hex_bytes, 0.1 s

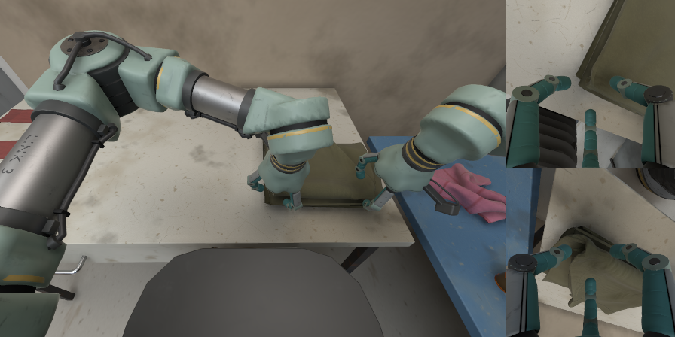R 273 394 291, 0 96 28, -100 0 1, 60, tips 0 -38 146, 33 19 146, -33 19 147. L 56 394 295, 0 95 31, 50 -27 82, 60, tips 0 38 147, 33 -19 146, -33 -19 147. Base. Head 0 48. Camera 1263, 0 75 67, 100 0 0

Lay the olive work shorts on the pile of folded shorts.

7BB8007A47FF8337FE9388008008008008008008008008008778007A98387E080193E800800800800800800800800800800800800800800
